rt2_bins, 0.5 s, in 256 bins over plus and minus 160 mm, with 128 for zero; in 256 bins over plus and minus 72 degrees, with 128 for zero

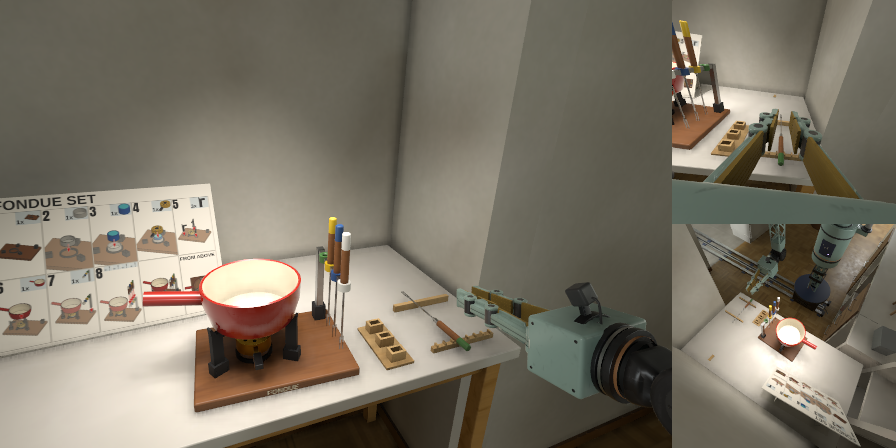R 899 -239 851, 98 -1 -22, -1 -100 -1, 23. Camera 462 223 1200, 87 -36 -34, -37 -93 3

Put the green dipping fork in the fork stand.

0 126 125 88 127 112 129 221
